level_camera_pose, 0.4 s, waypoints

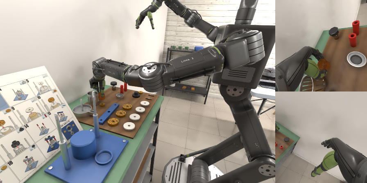R 51 1 1095, 0 100 0, -93 0 37, 96, tips 15 -12 123, 21 106 124, 4 106 125, -13 107 122, -28 104 102. L -205 372 787, 1 100 0, 48 0 -88, 38, tips 15 -19 124, 24 -72 126, 6 -71 125, -10 -40 64, -21 -39 58. Base. Camera 416, 2 41 91, 100 -4 0
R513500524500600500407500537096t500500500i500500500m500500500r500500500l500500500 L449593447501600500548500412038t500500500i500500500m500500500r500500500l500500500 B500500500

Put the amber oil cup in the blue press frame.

L448592447501600500548500412023t501486497i499508499m499507498r500500495l501499497
